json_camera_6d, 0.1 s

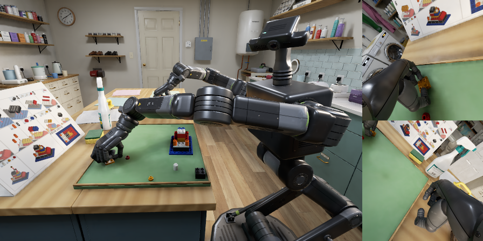R -106 -71 973, -4 94 34, -98 3 -22, 12, tips 18 28 106, 17 66 107, 6 43 74, -10 40 66, -21 39 60. L -266 153 661, -5 94 33, 81 -15 57, 12, tips 17 -28 106, 18 -66 107, 7 -44 74, -10 -40 66, -21 -39 60. Base. Camera 392, 1 -94 -35
{"right": {"position": [-0.106, -0.071, 0.973], "rotation": [0.215, 0.344, -0.914, -0.976, 0.034, -0.217], "gripper": 0.012, "thumb": [0.018, 0.028, 0.106], "index": [0.017, 0.066, 0.107], "middle": [0.006, 0.043, 0.074], "ring": [-0.010, 0.040, 0.066], "little": [-0.021, 0.039, 0.060]}, "left": {"position": [-0.266, 0.153, 0.661], "rotation": [-0.590, -0.294, 0.752, 0.805, -0.155, 0.572], "gripper": 0.012, "thumb": [0.017, -0.028, 0.106], "index": [0.018, -0.066, 0.107], "middle": [0.007, -0.044, 0.074], "ring": [-0.010, -0.040, 0.066], "little": [-0.021, -0.039, 0.060]}, "base": [0.000, 0.000, 0.000]}

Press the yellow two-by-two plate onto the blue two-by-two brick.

{"right": {"position": [-0.106, -0.071, 0.973], "rotation": [0.215, 0.344, -0.914, -0.976, 0.034, -0.217], "gripper": 0.013, "thumb": [0.017, 0.028, 0.106], "index": [0.017, 0.066, 0.107], "middle": [0.006, 0.044, 0.075], "ring": [-0.010, 0.039, 0.065], "little": [-0.021, 0.039, 0.059]}, "left": {"position": [-0.266, 0.155, 0.661], "rotation": [-0.591, -0.294, 0.751, 0.805, -0.156, 0.572], "gripper": 0.012, "thumb": [0.017, -0.027, 0.106], "index": [0.018, -0.065, 0.107], "middle": [0.007, -0.044, 0.074], "ring": [-0.010, -0.040, 0.066], "little": [-0.021, -0.039, 0.059]}, "base": [0.000, 0.000, 0.000]}
